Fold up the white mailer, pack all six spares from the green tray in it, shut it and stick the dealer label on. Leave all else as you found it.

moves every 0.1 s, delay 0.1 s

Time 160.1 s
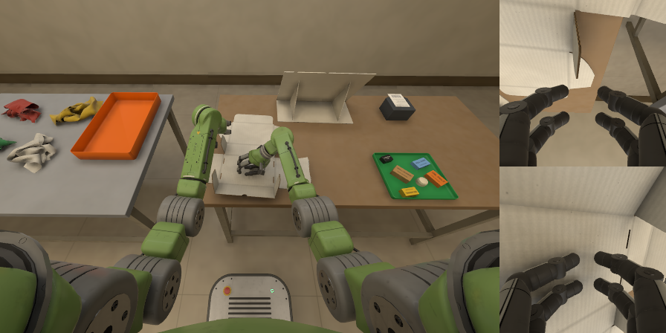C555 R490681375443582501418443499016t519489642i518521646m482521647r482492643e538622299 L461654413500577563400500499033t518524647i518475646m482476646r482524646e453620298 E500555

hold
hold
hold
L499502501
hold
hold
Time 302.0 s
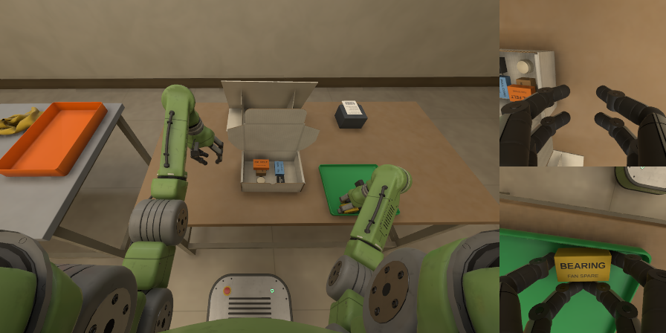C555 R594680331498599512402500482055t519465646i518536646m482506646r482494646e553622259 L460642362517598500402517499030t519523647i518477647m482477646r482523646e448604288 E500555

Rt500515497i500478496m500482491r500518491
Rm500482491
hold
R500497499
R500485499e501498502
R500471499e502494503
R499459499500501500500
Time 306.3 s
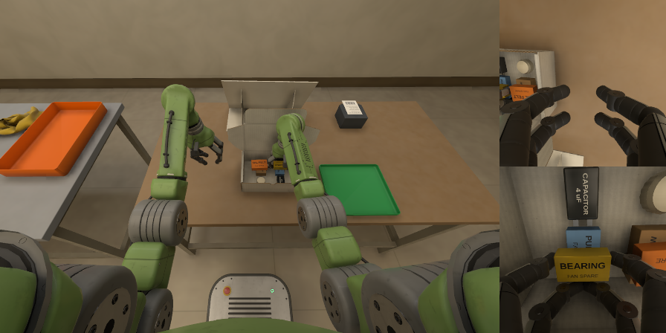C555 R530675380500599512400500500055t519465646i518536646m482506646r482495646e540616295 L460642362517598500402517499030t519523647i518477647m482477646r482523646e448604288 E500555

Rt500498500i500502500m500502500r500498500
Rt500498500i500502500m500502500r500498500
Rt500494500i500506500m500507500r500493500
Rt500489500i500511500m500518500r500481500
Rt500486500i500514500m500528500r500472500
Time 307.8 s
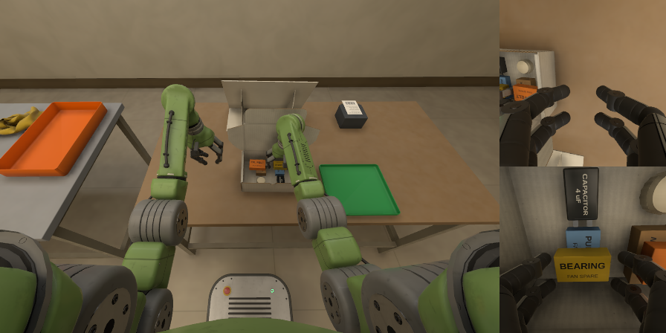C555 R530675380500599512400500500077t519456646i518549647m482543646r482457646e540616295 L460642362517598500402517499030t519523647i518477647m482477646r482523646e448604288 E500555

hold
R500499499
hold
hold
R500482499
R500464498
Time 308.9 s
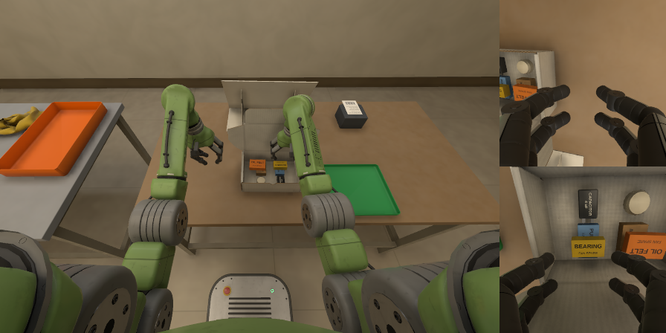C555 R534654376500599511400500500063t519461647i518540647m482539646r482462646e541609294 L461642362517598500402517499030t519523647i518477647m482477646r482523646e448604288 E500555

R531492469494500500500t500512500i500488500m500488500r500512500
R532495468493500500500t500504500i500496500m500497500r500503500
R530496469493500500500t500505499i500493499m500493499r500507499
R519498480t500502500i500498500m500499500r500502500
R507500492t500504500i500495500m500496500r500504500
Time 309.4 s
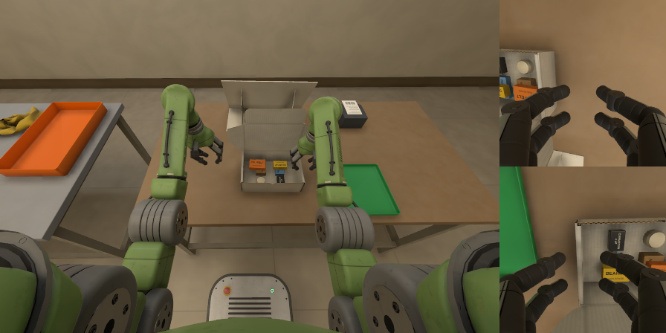C555 R549651360500600501400500500038t519474646i518527646m482527646r482474646e547606285 L460642362517598500402517499030t519523647i518477647m482477646r482523646e448604288 E500555

R501500498t500502500i500497500
Rt500507498i500489497m500489497r500511497
Rt500500501i500499500m500501500r500500501 L503500499
Rt500505499i500493498m500494498r500507498 L518504497500500503500
Rt500498501i500503502m500503502r500496502 L535509496500500507500
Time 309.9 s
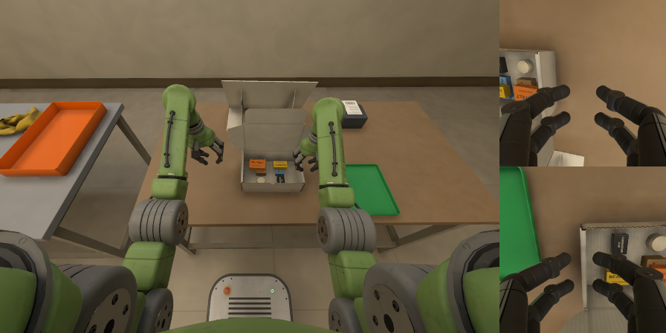C555 R550651359500600500400500500026t519479646i518520645m482521645r482480646e547606284 L462643362517599500401517499030t519523647i518477647m482477646r482523646e448604288 E500555

L543512496500501508500
Rt500497501 L544513496500501508500
L543513496501500507500
Ri500501500 L540511496501500506500
L524506497500501504500
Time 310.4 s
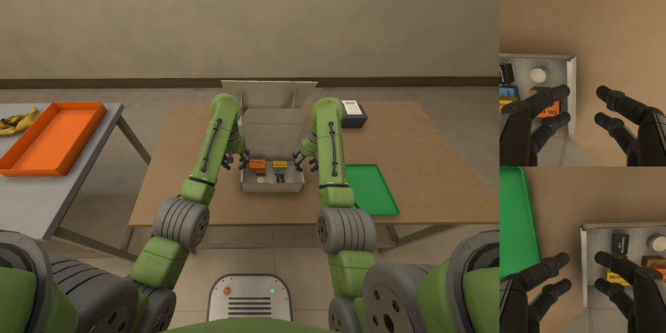C555 R550651359500600500400500500029t519477647i518522647m482523647r482477647e547606284 L484650360502600500400502500030t519523647i518477647m482477646r482523646e459606289 E500555

L508501498
hold
hold
hold
hold
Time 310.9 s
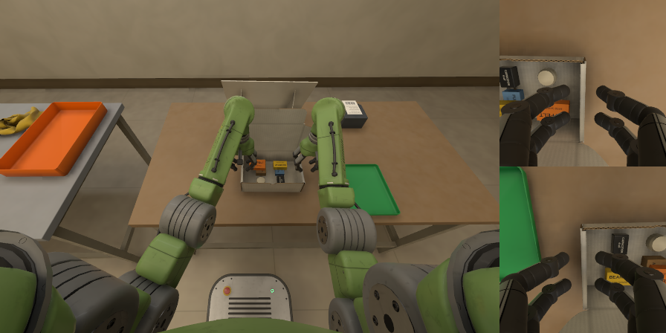C555 R550651359500600500400500500030t519477647i518523647m482523647r482477647e547606284 L488651360500600500400500501030t519523647i518477647m482477646r482523646e462606290 E500555

R499521498 L499521498501499500500
R499540497 L498540497
R499543498 L498544496
R499535499 L499536498
R499532499e500520498 L499532499e499509498
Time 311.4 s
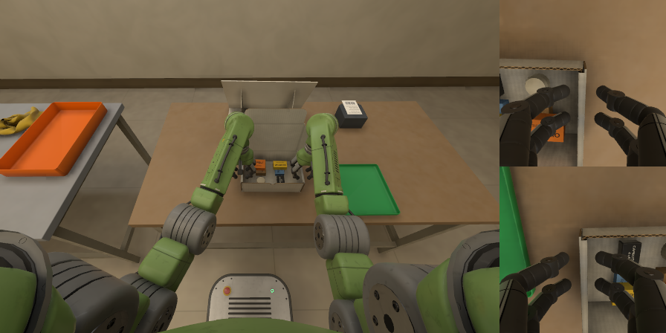C555 R550666359500600500400500500030t519477647i518523647m482523647r482477647e547613283 L488666359500600500400500500030t519523647i518477647m482477646r482523646e462614288 E500555

R500529499 L499529499
R500517499 L499518498
R500505498
R499500498 L500500499
Rt500503500i500497500m500497500r500504500 Lt500497500i500503500m500502500r500498500
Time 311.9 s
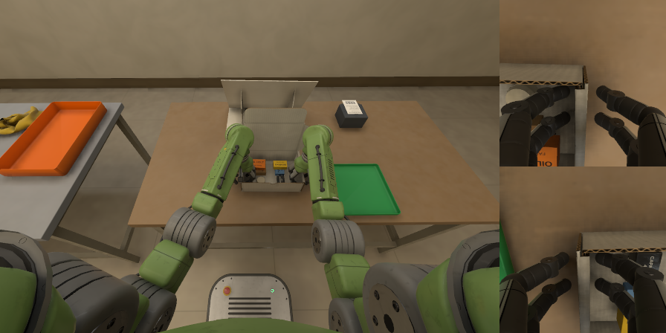C555 R550675359500600500400500500030t519477647i518523647m482523647r482477647e547619282 L488675359500600500400500500030t519523647i518477647m482477646r482523646e461617286 E500555

Rt500505500i500495500m500495500r500506500 Lt500495500i500505500m500505500r500496500
Rt500505500i500495500m500495500 Lt500495500i500505500
Rt500505500i500494500m500495500r500506500 Lt500495500i500505500m500505500r500496500
Rt500505500i500494500m500495500r500506500 Lt500495500i500505500m500505500r500496500
Rt500505500i500494500m500495500r500506500 Lt500495500i500505500m500505500r500496500
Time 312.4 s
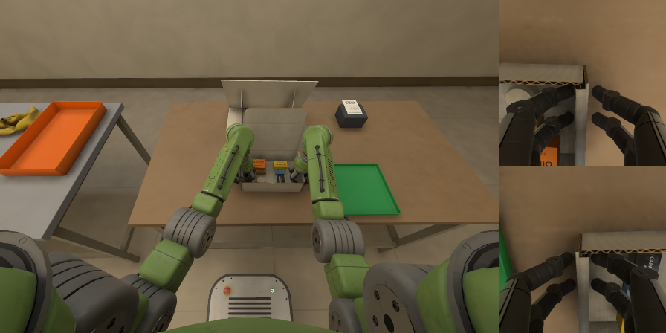C555 R550675359500600500400500500018t519483647i518517647m482517647r482484647e547619282 L488675359500600501400500500018t519517647i518482647m482482646r482519646e461617287 E500555

Rt500505500i500494500m500495500r500506500 Lt500495500i500505500m500505500r500496500
Rt500505500i500494500m500495500r500506500 Lt500495500i500505500m500505500r500496500
Rt500505500i500499500m500495500r500506500 Lt500495500i500501500m500502500r500496500
Rt500505500i500500499m500500499r500501499 Lt500495500m500499500r500496501
Rt500507497i500488495m500489496r500511495 Lt500500499r500496500
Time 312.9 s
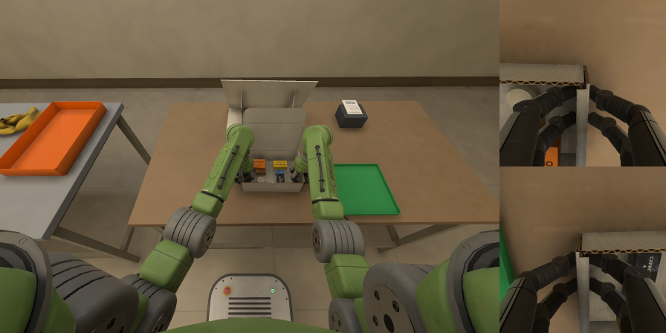C555 R550675359500600500400500500007t519490647i518513648m482512647r482490648e547619282 L488675359500600501400500500008t519510647i518486647m482487647r482513646e461617287 E500555

Rt500518489i500469483m500472484r500528483 Lr500495500
Rt500528481i500457470m500458471r500541470 Lr500494500
Rt500530480i500455467m500457468r500543467 Lm500501500r500495500
Rm500458469 Lt500494498i500511496m500511496r500491496
Ri500457468 Lt500482491i500528485m500528486r500474484
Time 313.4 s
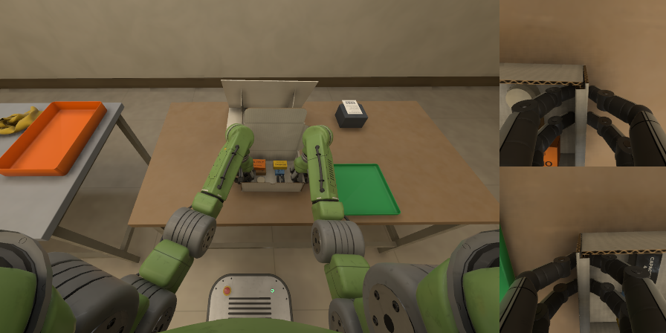C555 R550675359500600500400500500002t519492646i518510646m482510646r482492646e547619282 L488675359500600501400500500009t519511646i518486647m482485647r482509648e461617286 E500555

Rr500542468 Lt500472483i500541472m500541473r500461470
Lt500471481i500543469m500542470r500459467
Li500542470
Lr500460469
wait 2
R500488499 L499488499500500500500
R500476499 L499476498
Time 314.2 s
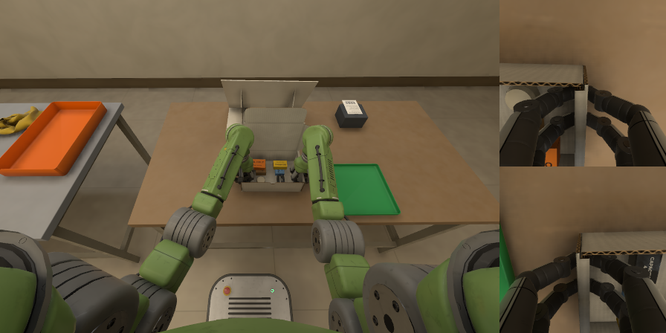C555 R550675359500600500400500500002t519492646i518510646m482510646r482492646e547619282 L488675359500600500400500500002t519507645i518489646m482489646r482507646e461617286 E500555

R500471499 L499471498
R499472499 L499473498
R499472499 L500472500
R500472499 L500472500
R500472500 L500472499
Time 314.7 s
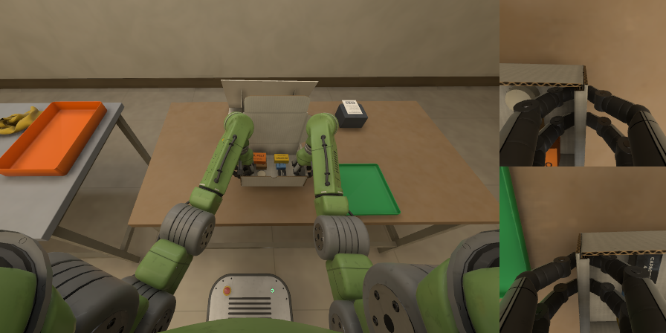C555 R550662359500600500400500500002t519492646i518510646m482510646r482492646e547613283 L488662359500600500400500500002t519507645i518489646m482489646r482507646e461611287 E500555

R500472499 L500472499
R499472499 L499472499
R499474499 L499474499
R500484499 L499484499
R500494499 L500494499
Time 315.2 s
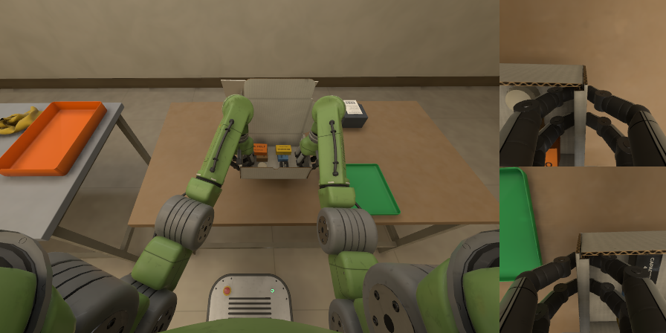C555 R550648359500600500400500500002t519492646i518510646m482510646r482492646e547604284 L488647359500600500400500500002t519507645i518489646m482489646r482507646e462603288 E500555

hold
hold
hold
R499498498 B499498501
B497495502
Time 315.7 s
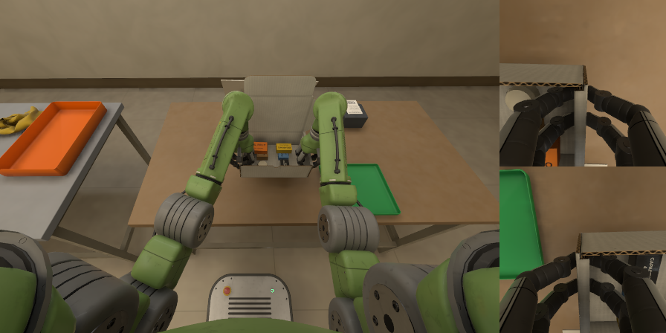C555 R550647359500600500400500500002t519492646i518510646m482510646r482492646e547603284 L488646359500600500400500500002t519507645i518489646m482489646r482507646e462602288 E500555

B495491504
B492488506
B490484507
B488481509
B487477511
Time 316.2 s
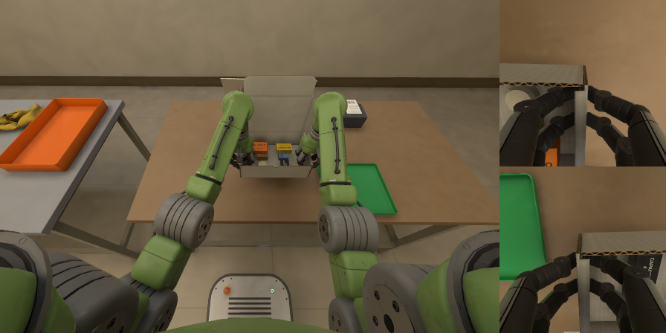C555 R550646358500600500400500500002t519492646i518510646m482510646r482492646e547603283 L488646359500600500400500500002t519507645i518489646m482489646r482507646e462602288 E500555

B484474512
B482471513
B481468515
B479464517
B477461518
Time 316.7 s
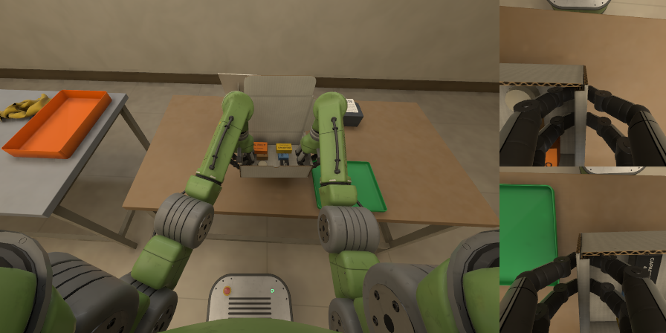C555 R550646359500600500400500500002t519492646i518510646m482510646r482492646e549603283 L488646359500600500400500500002t519507645i518489646m482489646r482507646e464602287 E500555

B475458519
B474455520
B472453521
B471451523
R500499499 B469448524
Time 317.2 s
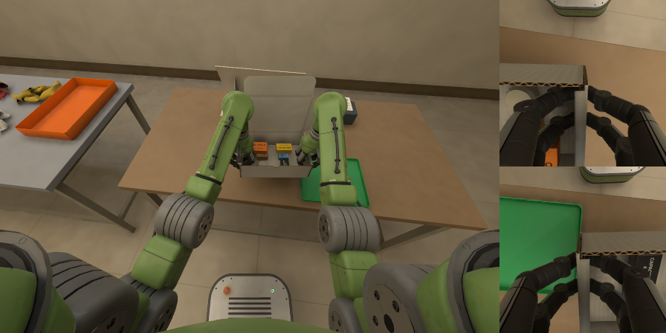C555 R550646359500600500400500500002t519492646i518510646m482510646r482492646e547603284 L488646359500600500400500500002t519507645i518489646m482489646r482507646e462602288 E500555

B469446524
Lm500541470r500461470 B467444525
B466442527
B465440528
B465439528
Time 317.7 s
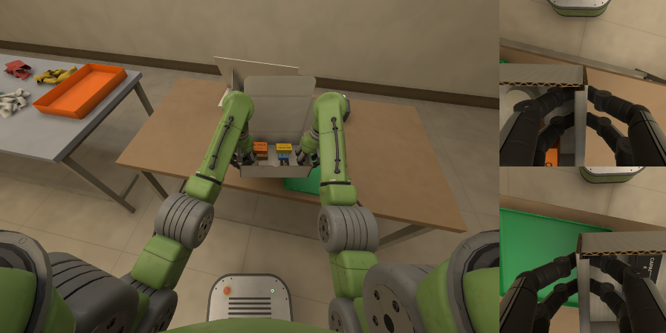C555 R550646359500600500400500500002t519492646i518510646m482510646r482492646e547603284 L488646359500600500400500500002t519507645i518489646m482489646r482507646e462602288 E500555

B464438528
B464437529
B463435530
B462435529
B462435529
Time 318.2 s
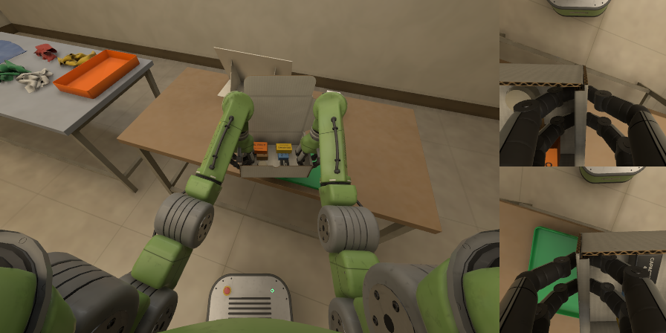C555 R550646359500600500400500500002t519492646i518510646m482510646r482492646e547603284 L488646359500600500400500500002t519507645i518489646m482489646r482507646e462602289 E500555

L500498498 B462435530
B462434531
B462435530
B463435529
B462435529
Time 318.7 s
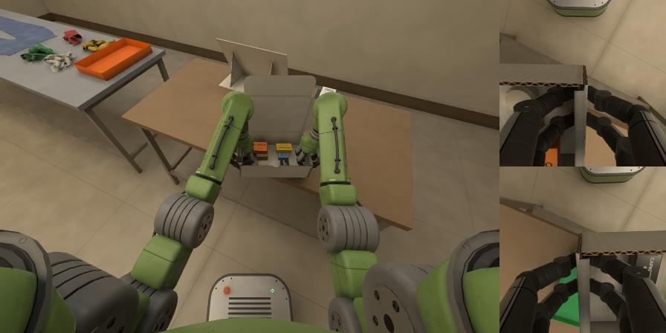C555 R550646359500600500400500500002t519492646i518510646m482510646r482492646e550603283 L488646359500600500400500500002t519507645i518489646m482489646r482507646e465602286 E500555

B463436529
B464437529
B465439528
B465440528
B466441527
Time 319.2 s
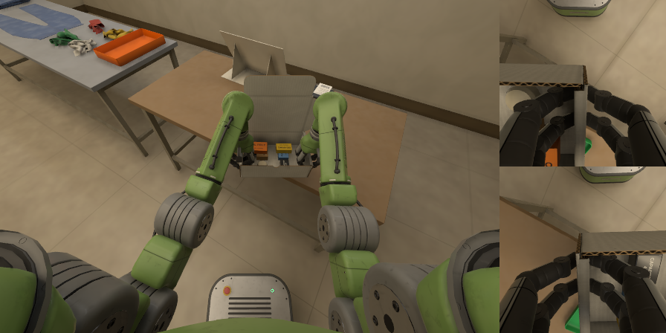C555 R550646359500600500400500500002t519492646i518510646m482510646r482492646e547603285 L488646359500600500400500500002t519507645i518489646m482489646r482507646e462602289 E500555

B467443526
B467445525
B469447524
B470449523
Rt500529480m500458468r500541469 B471451522
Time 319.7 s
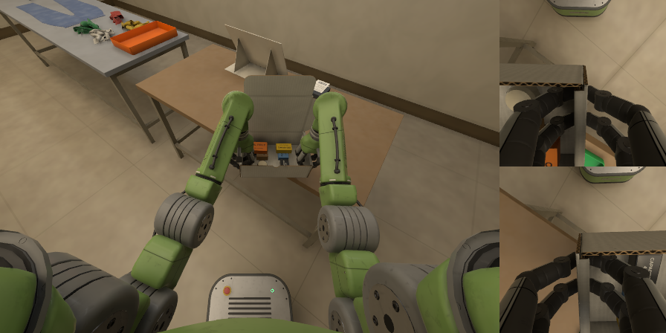C555 R550646359500600500400500500002t519492646i518510646m482510646r482492646e547603285 L488646359500600500400500500002t519507645i518489646m482489646r482507646e462602289 E500555

B473454521
B475457520
B476460519
B478463517
B480466516
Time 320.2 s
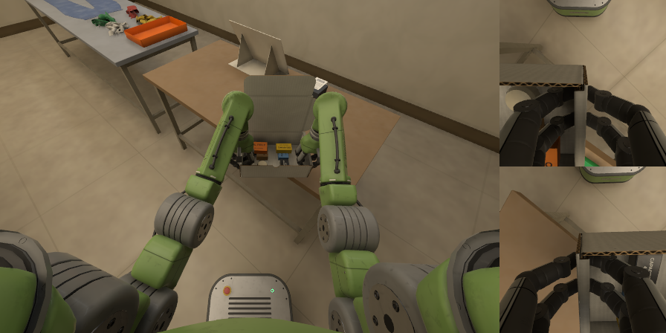C555 R550646359500600500400500500002t519492645i518510646m482510646r482492646e546603284 L488646359500600500400500500002t519507645i518489646m482489646r482507646e461602289 E500555

Lr500461471 B481469514
B483472513
B485475511
B487479510
B490483508
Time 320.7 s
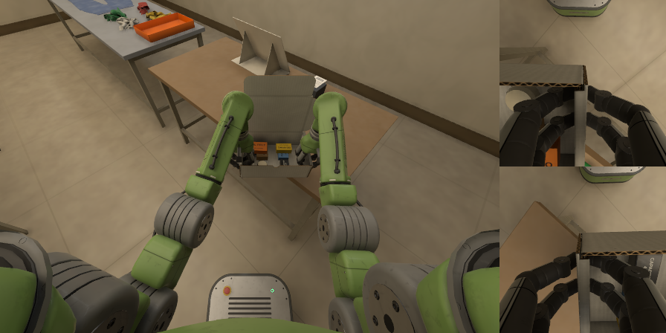C555 R550646359500600500400500500002t519492645i518510646m482510646r482492646e547603285 L488646359500600500400500500002t519507645i518489646m482489646r482507646e461602289 E500555

B492486507
B494489505
B496493503
B498497501
B499498501
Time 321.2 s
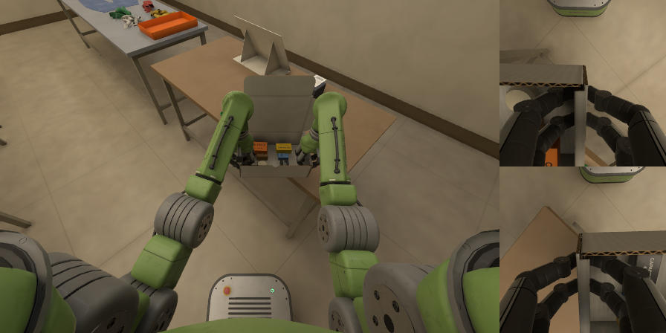C555 R550646359500600500400500500002t519492645i518510646m482510646r482492646e546603284 L487646359500600500400500500002t519507645i518489646m482489646r482507646e461602289 E500555

B499497502
B499494503
B499491504
B499487505
B498484507
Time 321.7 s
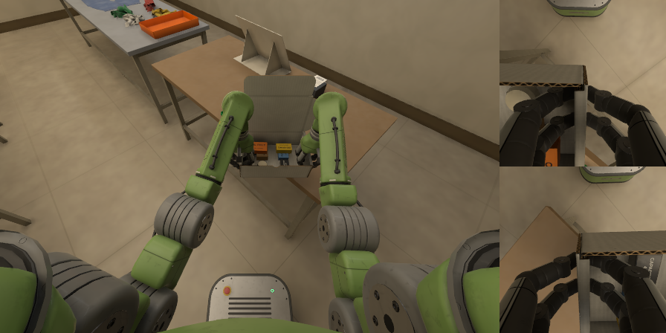C555 R550646359500600500400500500002t519492645i518510646m482510646r482492646e548603284 L488646359500600500400500500002t519507645i518489646m482489646r482507646e463602288 E500555

B498481509
B498478510
B498475511
B497473512
B497470514
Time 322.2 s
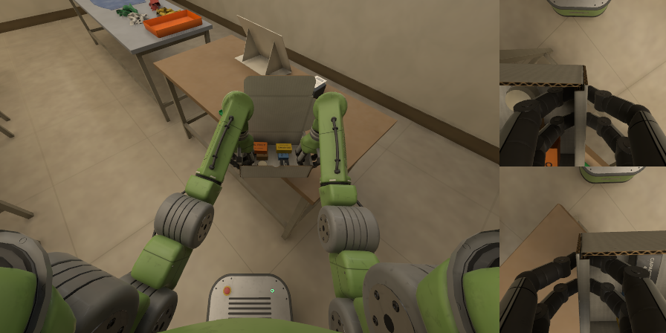C555 R550646359500600500400500500002t519492645i518510646m482510646r482492646e547603284 L488646359500600500400500500002t519507645i518489646m482489646r482507646e462602288 E500555

B497467515
B496464516
B496462517
B496460518
B496457519
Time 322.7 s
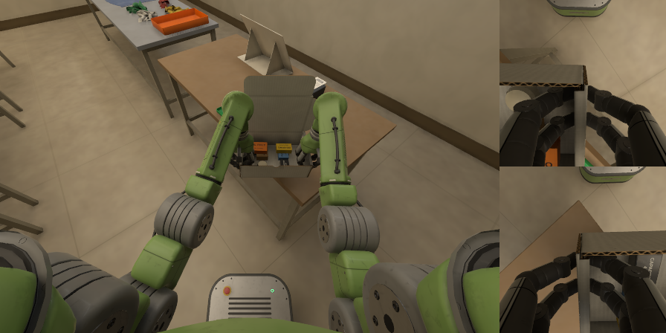C555 R550646359500600500400500500002t519492645i518510646m482510646r482492646e547603284 L488646359500600500400500500002t519507645i518489646m482489646r482507646e462602288 E500555

B495454521
Lt500472481m500541469r500462472 B495452522
B495450523
B496447523
B495445524
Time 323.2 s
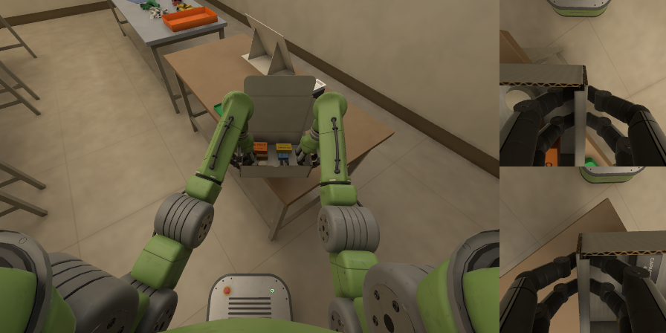C555 R550646359500600500400500500002t519492645i518510646m482510646r482492646e547603284 L488646359500600500400500500002t519507645i518489646m482489645r482507646e462602289 E500555

B495443525
B495442526
B495441527
B494440528
B494437528
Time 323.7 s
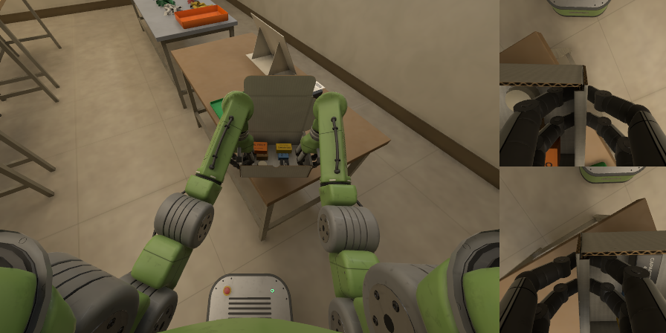C555 R550646359500600500400500500002t519492645i518510646m482510646r482492646e547603284 L488646359500600500400500500002t519507645i518489646m482489645r482507646e462602289 E500555

B494436529
B495435529
B495434530
B494432530
B494432531
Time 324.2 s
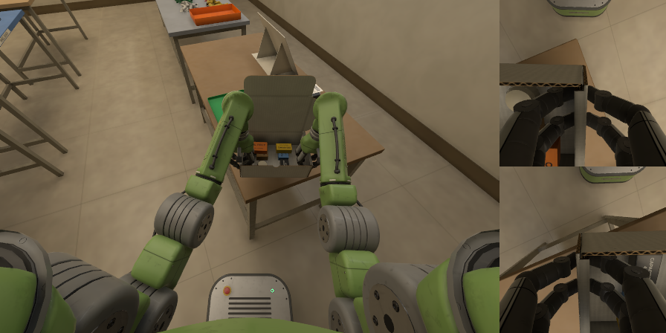C555 R550646359500600500400500500002t519492645i518510646m482510646r482492646e547603285 L488646359500600500400500500002t519507645i518489646m482489645r482507646e462602289 E500555

B494432531
B494431531
B494430531
B494430531
B494430531
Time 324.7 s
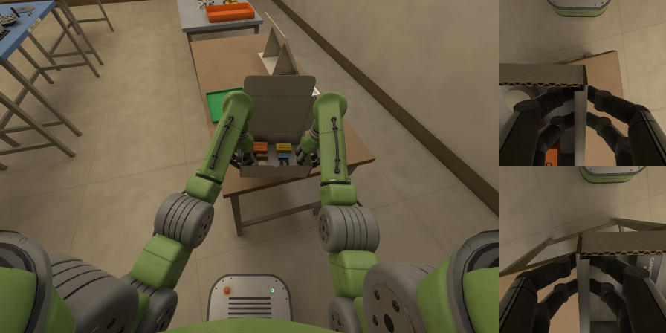C555 R550646359500600500400500500002t519492645i518510646m482510646r482492646e547603284 L488646359500600500400500500002t519507645i518489646m482489645r482507646e462602289 E500555

B494431531
B494430532
B494430532
B494431531
B494432530
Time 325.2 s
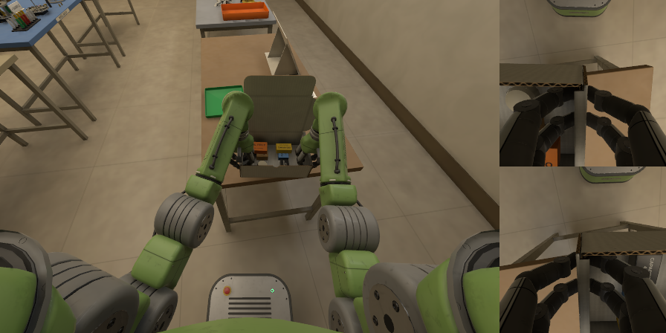C555 R550646359500600500400500500002t519492645i518510646m482510646r482492646e547603284 L488646359500600500400500500002t519507645i518489646m482489645r482507646e462602289 E500555

B494433530
B494432531
B494433530
B494435529
B495437528
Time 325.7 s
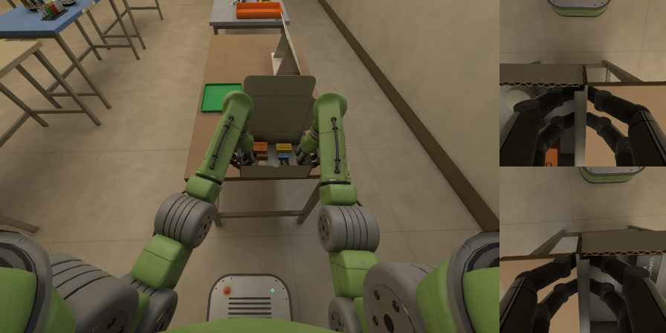C555 R550646359500600500400500500002t519492645i518510646m482510646r482492646e547603284 L488646359500600500400500500002t519507645i518489646m482489645r482507646e462602289 E500555

B495438528
B495439528
B494440527
B494443526
B495445525
